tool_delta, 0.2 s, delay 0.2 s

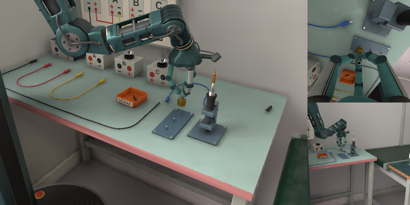R 100 423 800, 1 100 0, -67 0 -74, 8, tips 0 -11 152, 11 6 153, -12 7 152. Camera 1320, 1 51 86, 100 -2 0

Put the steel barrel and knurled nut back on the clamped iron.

R503500401500499518492t500508496i489493494m511493494
